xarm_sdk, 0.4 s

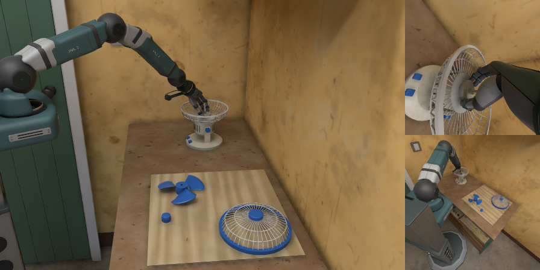R 792 136 147, 33 -34 -88, 73 68 1, 46, tips 15 17 124, 23 79 125, 6 77 125. Base. Camera -32 -1189 777, 47 77 -43, 85 -52 1
arm.set_servo_cartesian([792.3, 136.5, 146.7, 179.5, 28.2, 133.0])
arm.set_gripper_position(406)
arm.move_thumb(14.7, 17.2, 124.4)
arm.move_index(23.4, 78.6, 125.2)
arm.move_middle(6.1, 77.4, 124.5)
base.move(0.0, 0.0, 0.0)

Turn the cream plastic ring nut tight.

arm.set_servo_cartesian([794.7, 134.1, 144.3, 179.4, -3.0, 95.0])
arm.set_gripper_position(273)
arm.move_thumb(15.3, 23.5, 123.7)
arm.move_index(23.4, 73.0, 125.4)
arm.move_middle(6.1, 75.2, 124.4)
base.move(-0.1, 0.0, 0.0)
